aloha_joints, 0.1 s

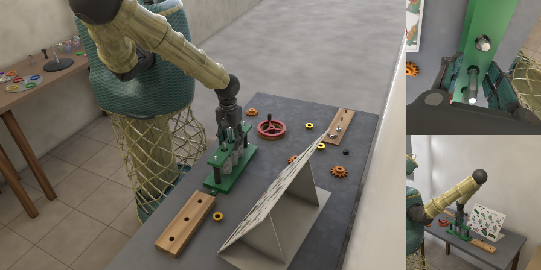R joints 142 36 23 136 -76 -42 -22, 515 -211 136, 0 2 -100, -100 -2 0, 50. Torso joints 646. Base. Camera 982 -1028 862, -47 65 -59, 85 52 -10
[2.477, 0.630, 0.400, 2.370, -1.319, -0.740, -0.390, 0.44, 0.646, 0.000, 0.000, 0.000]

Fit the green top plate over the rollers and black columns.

[2.475, 0.641, 0.397, 2.371, -1.323, -0.729, -0.394, 0.36, 0.646, 0.000, 0.000, 0.000]
